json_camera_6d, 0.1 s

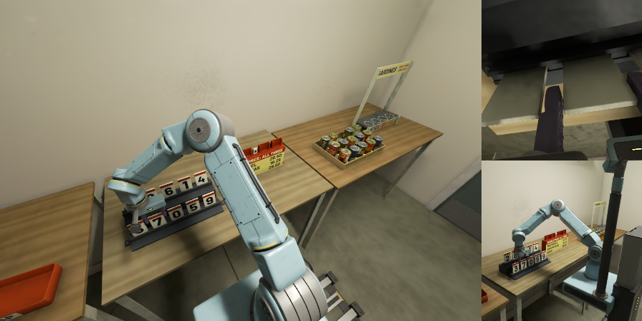R -342 219 685, 3 79 62, 88 -31 36, 53. Base. Camera 1520, 0 -75 -66
{"arm": {"position": [-0.342, 0.219, 0.685], "rotation": [-0.474, -0.534, 0.700, 0.880, -0.314, 0.356], "gripper": 0.053}, "base": [0.000, 0.000, 0.000]}

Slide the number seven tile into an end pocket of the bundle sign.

{"arm": {"position": [-0.341, 0.229, 0.693], "rotation": [-0.474, -0.535, 0.699, 0.880, -0.314, 0.357], "gripper": 0.053}, "base": [0.000, 0.000, 0.000]}
